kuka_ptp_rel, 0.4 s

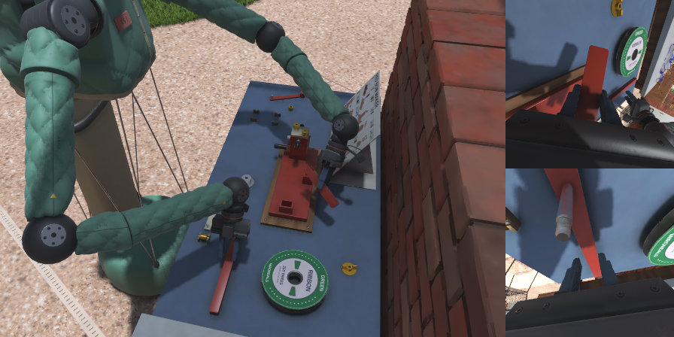R joints 25 57 -57 112 31 -100 139, 573 -444 59, 0 -50 -87, 100 0 0, 31. L joints 60 15 -81 67 101 -61 15, 827 -151 127, -22 -61 -77, -33 -69 64, 33. Torso joints 864. Base. Camera 800 -1126 1131, -15 70 -70, 98 22 0

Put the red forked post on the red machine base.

R: PTP_REL {A1 -0.03, A2 -0.04, A3 -0.03, A4 -0.10, A5 -0.05, A6 0.08, A7 -0.01}
L: PTP_REL {A1 -0.66, A2 1.61, A3 0.62, A4 3.83, A5 3.00, A6 1.73, A7 16.14}
L: GRIP(0.0)
SET_torso({t1 1.0})
